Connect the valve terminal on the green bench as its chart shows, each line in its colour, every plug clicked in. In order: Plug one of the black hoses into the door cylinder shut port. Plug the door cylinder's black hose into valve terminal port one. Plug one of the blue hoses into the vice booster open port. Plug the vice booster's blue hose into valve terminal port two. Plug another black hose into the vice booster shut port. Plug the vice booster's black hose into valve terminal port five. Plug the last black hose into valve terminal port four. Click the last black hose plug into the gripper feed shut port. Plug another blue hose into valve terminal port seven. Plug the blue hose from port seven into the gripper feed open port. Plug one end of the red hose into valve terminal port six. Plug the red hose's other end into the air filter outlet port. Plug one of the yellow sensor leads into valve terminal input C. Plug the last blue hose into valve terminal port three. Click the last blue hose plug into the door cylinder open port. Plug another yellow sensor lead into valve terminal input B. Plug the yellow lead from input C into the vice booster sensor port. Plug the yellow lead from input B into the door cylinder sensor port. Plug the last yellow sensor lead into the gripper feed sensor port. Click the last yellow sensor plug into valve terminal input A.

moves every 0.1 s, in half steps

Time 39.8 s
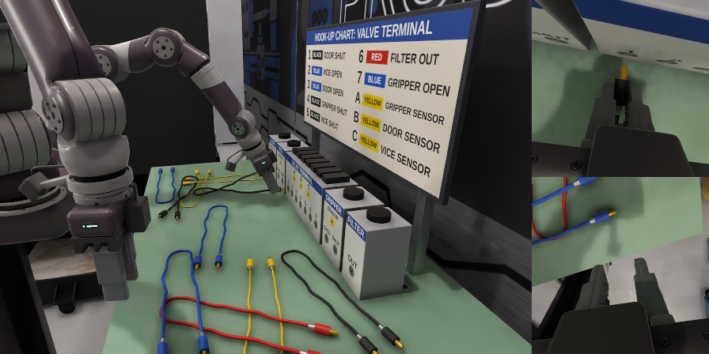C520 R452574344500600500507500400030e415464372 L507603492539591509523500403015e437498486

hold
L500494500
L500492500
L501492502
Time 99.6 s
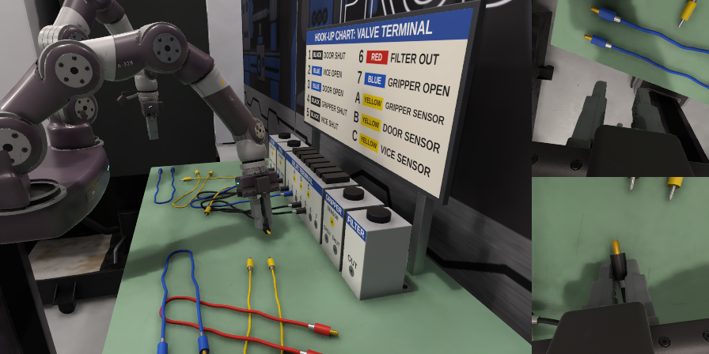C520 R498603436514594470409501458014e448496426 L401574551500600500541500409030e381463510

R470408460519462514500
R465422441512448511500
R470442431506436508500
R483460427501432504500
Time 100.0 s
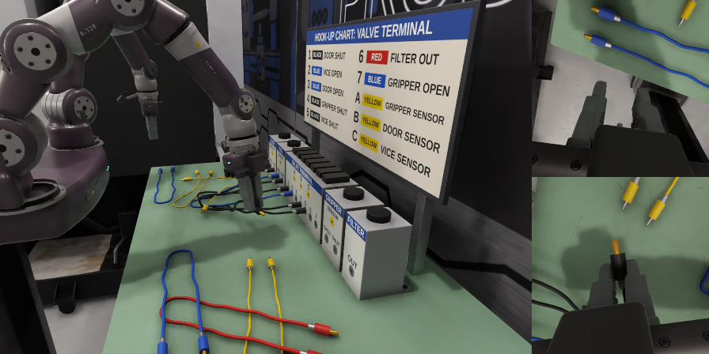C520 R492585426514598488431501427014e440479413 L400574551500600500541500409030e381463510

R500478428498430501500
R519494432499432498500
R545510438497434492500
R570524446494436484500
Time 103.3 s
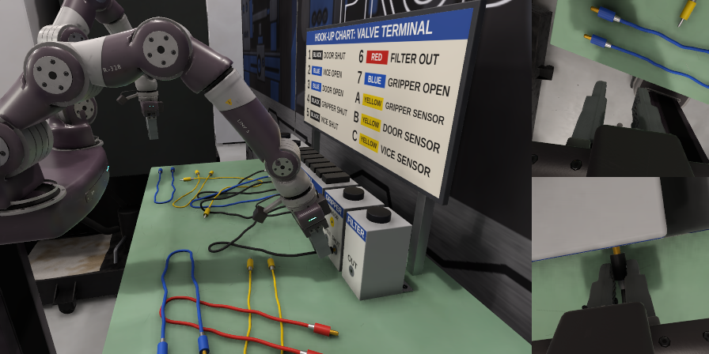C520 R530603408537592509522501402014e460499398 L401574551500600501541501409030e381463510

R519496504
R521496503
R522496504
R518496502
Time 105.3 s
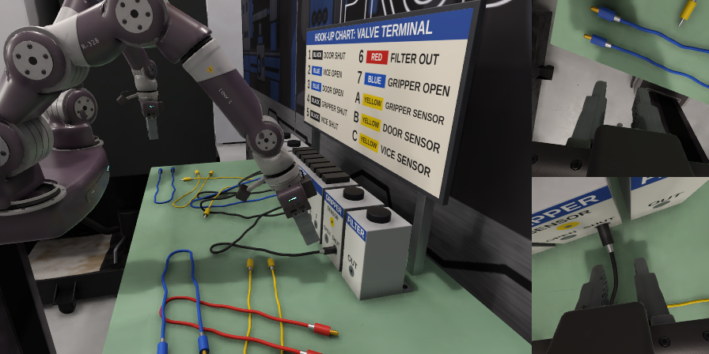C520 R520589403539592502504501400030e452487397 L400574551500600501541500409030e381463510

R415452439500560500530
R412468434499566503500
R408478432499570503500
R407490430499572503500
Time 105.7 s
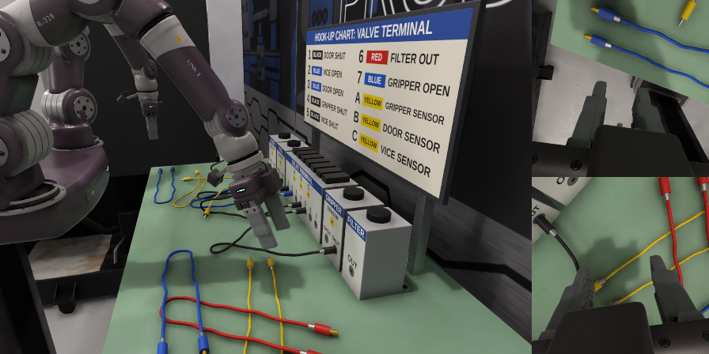C520 R505583391537592486463501407060e438478395 L401574551500600501541500409030e381463510

R405498431499572503500
R405510431498570501500
R405520431498570501500
R408532434499570503500
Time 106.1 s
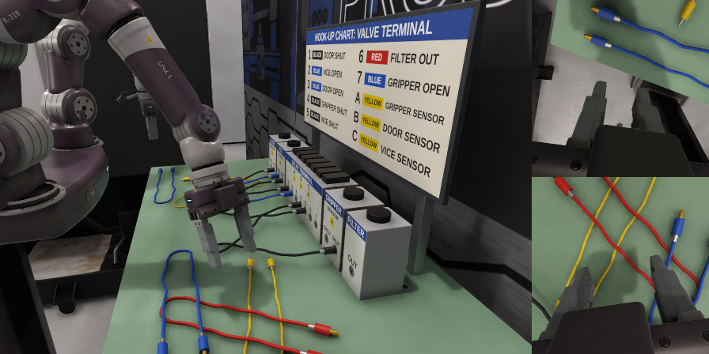C520 R486585376525592470422501437060e428477392 L400574551500600500541500409030e381463510

R411538439499566503500
R427536453498552501500
R449526467498536501500
R473512482498520501500
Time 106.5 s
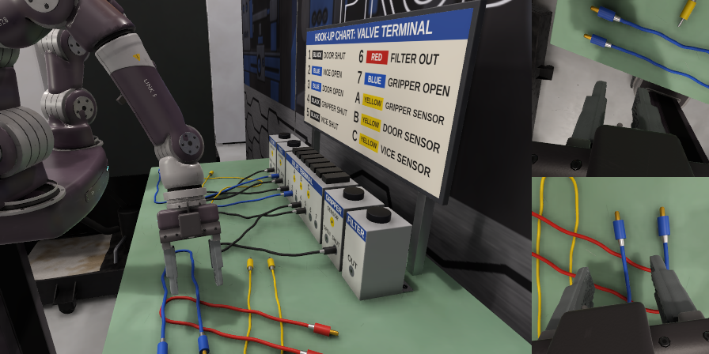C520 R470592366511592463404500473060e426481390 L400574551500600501541500409030e381463510

R490504492
R496500498
hold
R499500498500500500468
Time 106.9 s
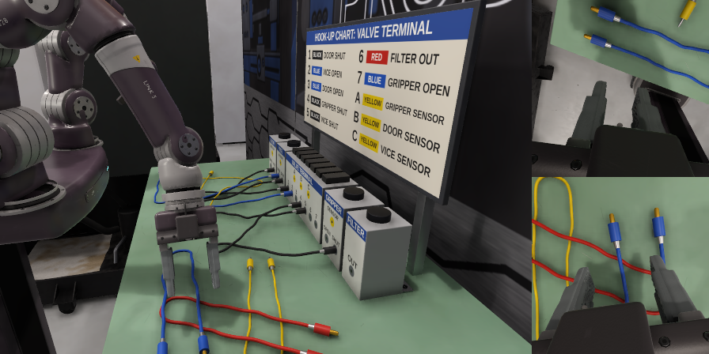C520 R470593365510592462403500474060e426481389 L400574551500600501541501409030e381463510

R502510489503500501500
R506524477
R510536464503498501500
R511546459503498501500
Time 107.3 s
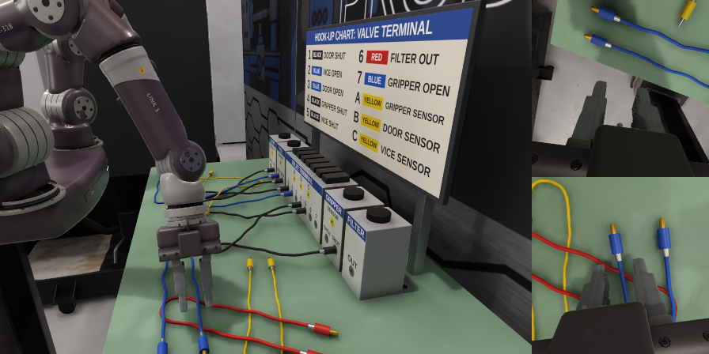C520 R472599360510593464404500473028e430485387 L400574551500600501541500409030e381463510

R510556464
R507558474502500499500
R503544486
R499528496
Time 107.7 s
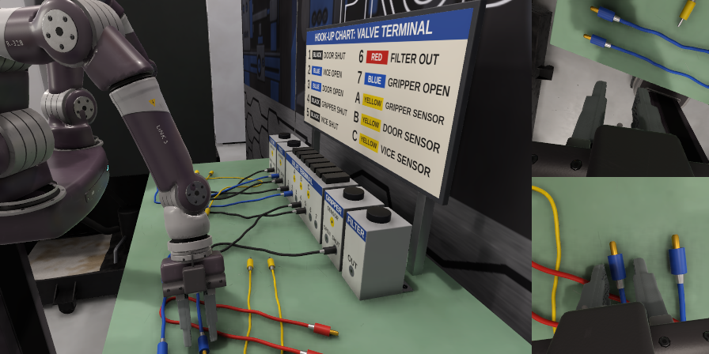C520 R473609355509593465404500474028e435494382 L401574551500600501541501409030e381463510

R500514500
R498506501
R498502501
hold
hold
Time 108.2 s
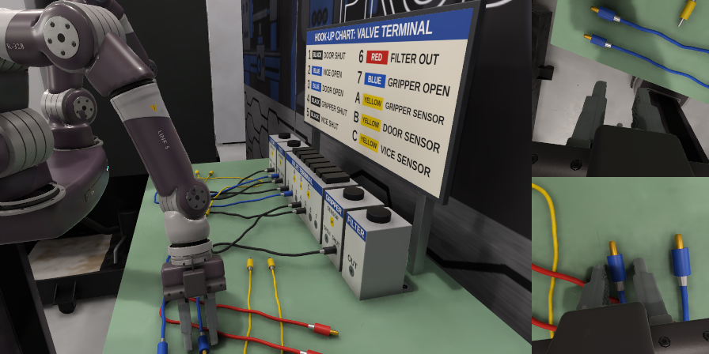C520 R473611356510593465404500473028e436496382 L400574551500600501541501409030e381463510

R500498500
R501496502500500500472
hold
R500498500
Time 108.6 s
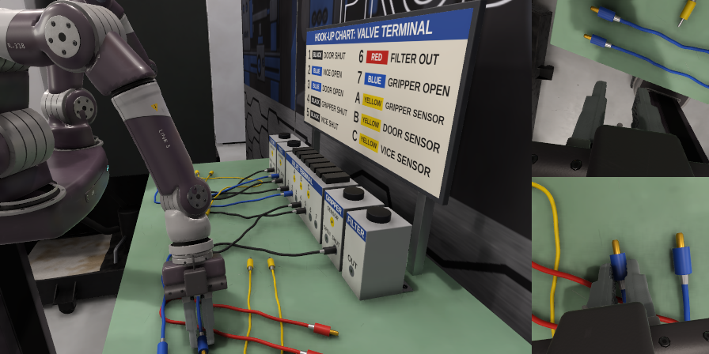C520 R473610356510593465404500473015e436495383 L401574551500600501541501409030e381463510

hold
R499494498e506492498 Le499500498
R499474498500498500500e504492499 Le502496506
R501450502500494500500
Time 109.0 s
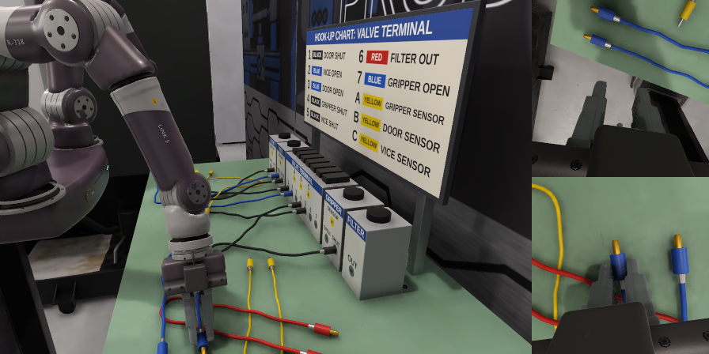C520 R474607356510593465404500472014e436493383 L401574551500600501541501409030e381463510

R506426513500488500500
R515414529500480500500
R526418550500468500500
R537432569500460500500
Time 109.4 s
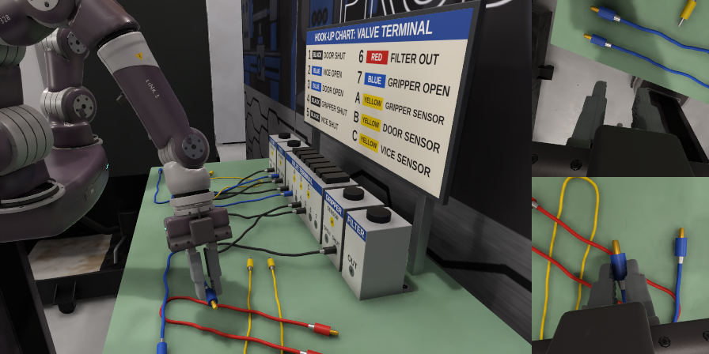C520 R478590364517593467411500455014e429481386 L400574551500600501541501409030e381463511

R544448584501454502500
R549460590501450502500
R549472595500448500500
R550480596502448499500
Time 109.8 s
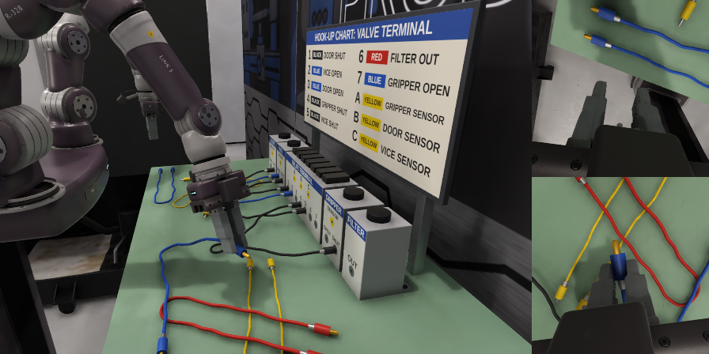C520 R486583380526593473429499430014e428475394 L401574551500600501541501409030e381462511

R551488598502448499500
R551494601502448499500
R551502601502446499500
R550508599501446497500
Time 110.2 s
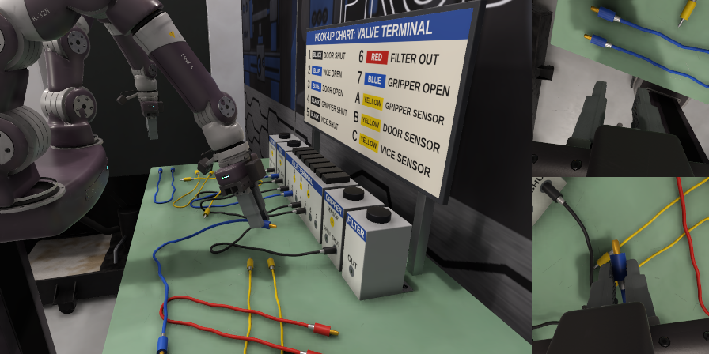C520 R498582404535593486464499407014e433476401 L401574551500600501541501409030e381462511

R550516599501446497500
R547524599502448499500
R546534594502450499500
R548542589503452498500
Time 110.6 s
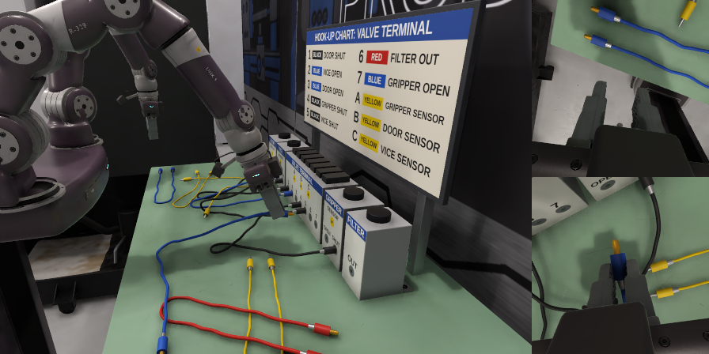C520 R508588424538593499500499400014e442481408 L401574551500600501541501409030e381462511

R549556576502458496500
R549564559502464496500
R540558534502478499500
R526544514502488499500
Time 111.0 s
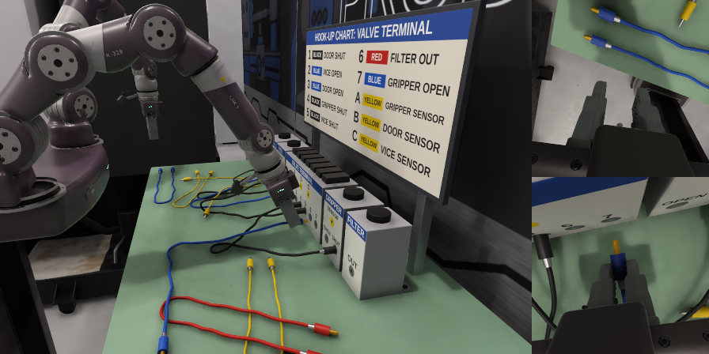C520 R517601435537593508521500402014e452493414 L401574551500600501541501409030e381462511

R514524503
hold
hold
hold
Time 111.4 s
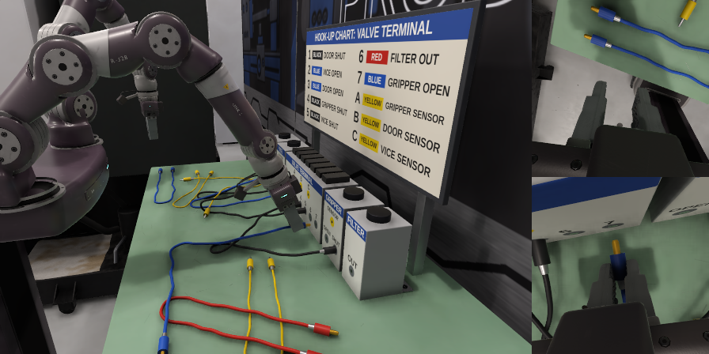C520 R518603435538592509522500402014e454496415 L400574551500600501541500409030e381462511

R507498500
R513498501
R516498502
R514498500
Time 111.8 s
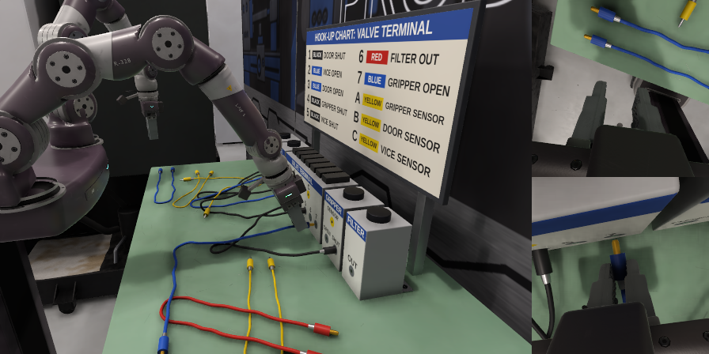C520 R521603436537592509522500402014e456497415 L401574551500600501541500409030e381462511

R513498501
R513496501
hold
R504498499
